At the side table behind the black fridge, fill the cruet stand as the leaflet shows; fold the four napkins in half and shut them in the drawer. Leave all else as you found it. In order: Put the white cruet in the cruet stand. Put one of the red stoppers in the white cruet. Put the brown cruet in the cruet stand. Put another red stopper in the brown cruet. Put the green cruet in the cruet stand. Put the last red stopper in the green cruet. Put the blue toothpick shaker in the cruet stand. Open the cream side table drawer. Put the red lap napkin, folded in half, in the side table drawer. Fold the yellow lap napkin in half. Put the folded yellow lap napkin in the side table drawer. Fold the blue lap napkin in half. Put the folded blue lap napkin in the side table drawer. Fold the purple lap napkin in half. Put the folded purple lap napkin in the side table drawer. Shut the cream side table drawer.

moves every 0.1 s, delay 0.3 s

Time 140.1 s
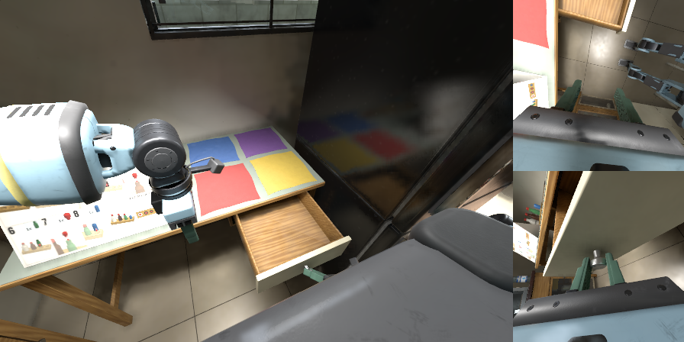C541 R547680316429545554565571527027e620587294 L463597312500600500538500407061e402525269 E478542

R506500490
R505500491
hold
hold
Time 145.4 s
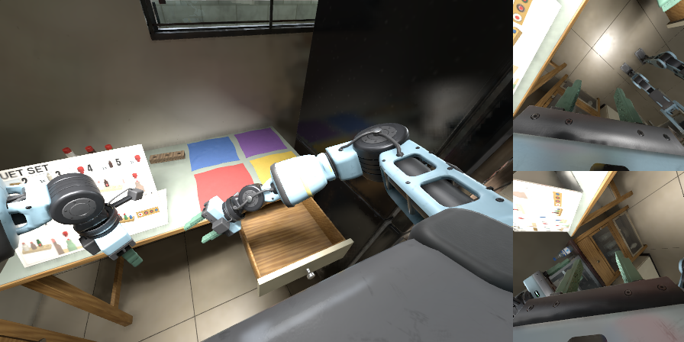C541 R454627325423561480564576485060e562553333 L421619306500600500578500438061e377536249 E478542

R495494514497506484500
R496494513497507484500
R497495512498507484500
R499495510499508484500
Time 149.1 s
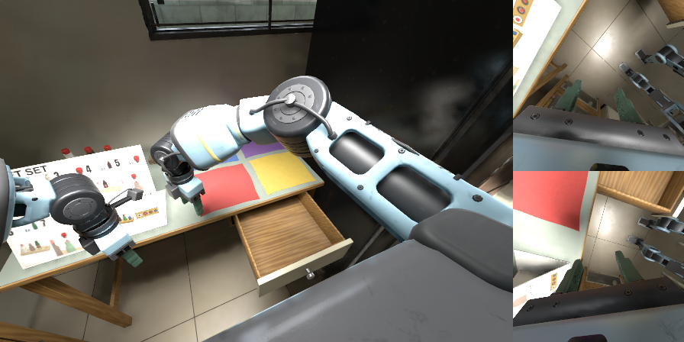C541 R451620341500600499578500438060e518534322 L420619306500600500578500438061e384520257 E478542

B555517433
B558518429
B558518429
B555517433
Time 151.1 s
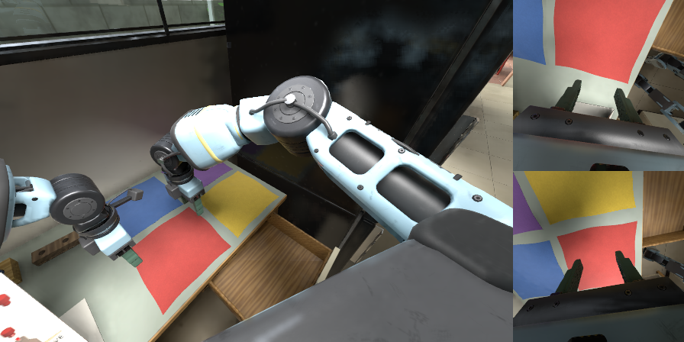C541 R451620341500600499578499438060e519534320 L421619306500600500578500438061e385520253 E478542

E548514
E578523
E593527
E586525
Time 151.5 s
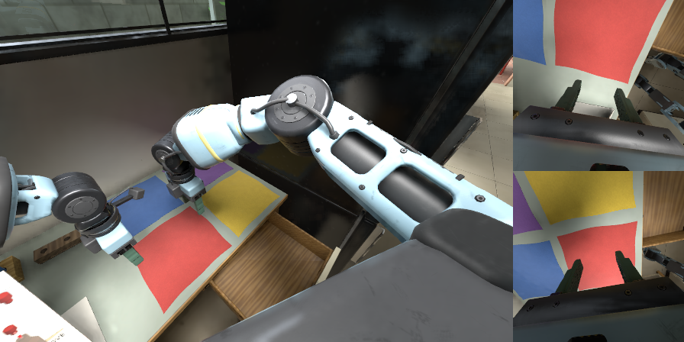C542 R456620343500600499576499435060e523534319 L424619309500600500576500435061e387520258 E480543

E558517
hold
hold
hold
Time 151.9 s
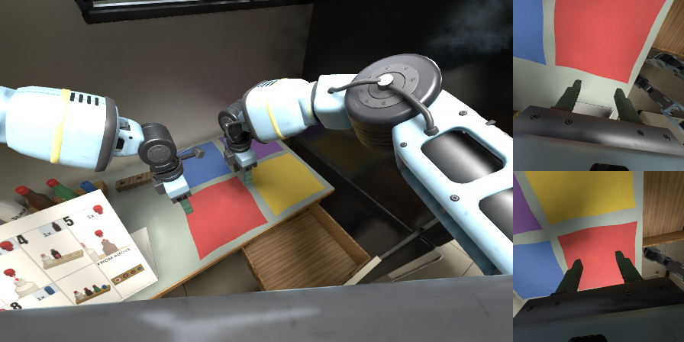C548 R499618353500600499547499412060e553532307 L457617333500600500547500412061e404518299 E501549

hold
hold
hold
R500503500 L500503500
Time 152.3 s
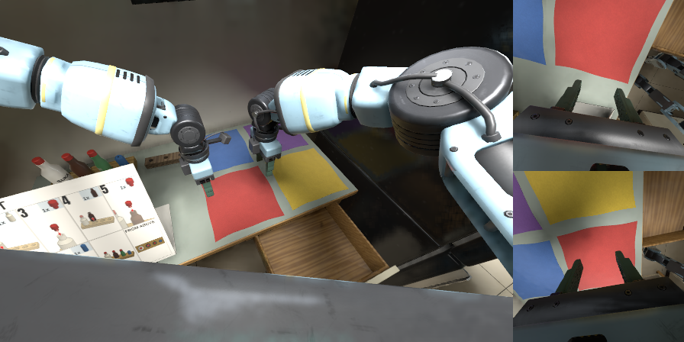C549 R507617354500600499541499409060e558531304 L464617336500600500541500409061e408517305 E505550

R500507501e502508501 L500508501e497510502
R501514501500501500500e503515502 L500514502500501500500e495519504
R502518502e502516502 L500518503e494524505
R502523502500501500500 L500523504e494529505
R502527501500501500500 L500527503500501500500e495534505
R502528502501501500500e499524500 L500528504e495535503
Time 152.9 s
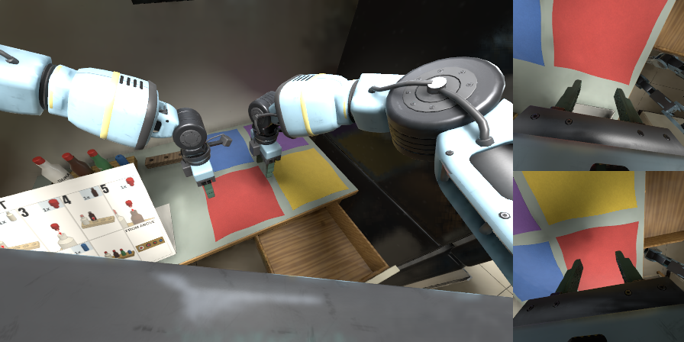C549 R507622354500600499541499409060e558537305 L464621337500600500540500408061e407524307 E505550

R502529502501502500500e499526500 L500529504500501500500e498531503
R502529502e496524499 L500530504e503524503
R501528501 L500529503501501500500
R501524502 L501524503501501499500e503519501
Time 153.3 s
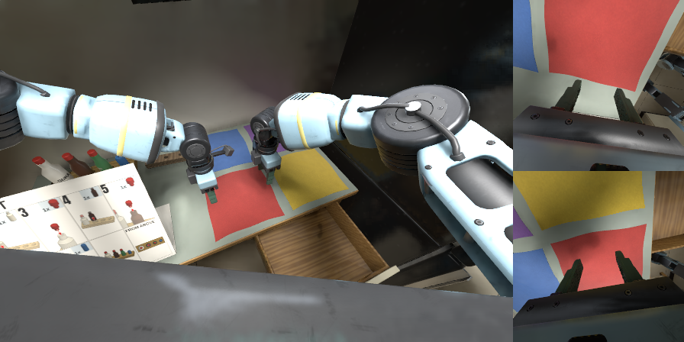C549 R508633355500600499539500408060e557547305 L463633338500600500539500408061e405539309 E505550

R501521500 L500521501e500521500
R500515500e498515498 L500515500e499516499
R500509500e500512498 L500510500
R500504500e500506499
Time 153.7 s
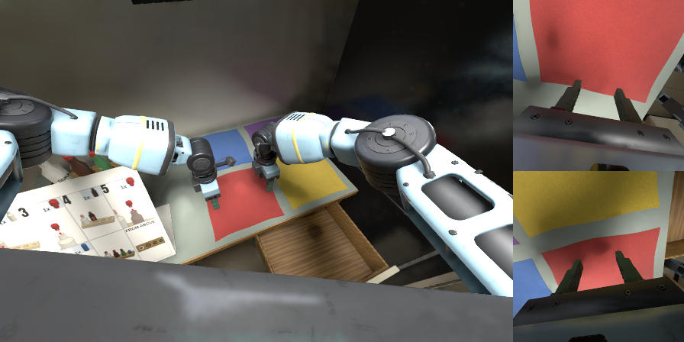C549 R509645355500600500538500408060e555555304 L464645339500600500538500407061e407548310 E505550

R500502500e500502500 L500502499
R500501500500501500500e500501500
R500499500
hold
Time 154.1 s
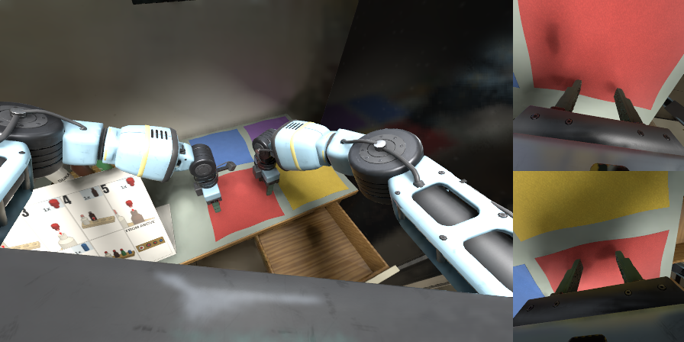C549 R509648355500600500538500408060e555559303 L463648339500600500538500407061e407550310 E505550

hold
R500502500 L500501500
R500503500 L500502500
R500504500 L500503500
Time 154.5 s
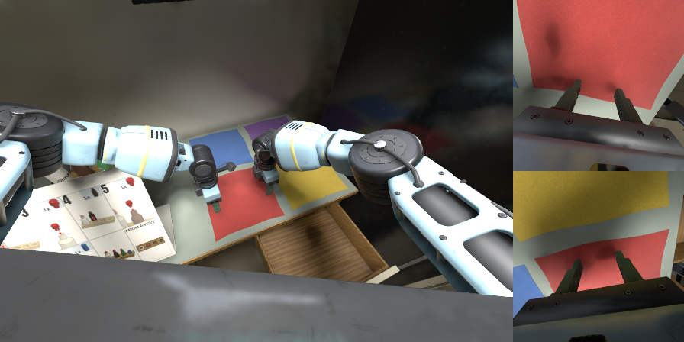C549 R509648355500600500537500407060e555559303 L463648339500600500538500407061e407550309 E505550

R500503500 L500504500
R500503500 L500504500
R500503501 L500503500
R500503500 L500502500
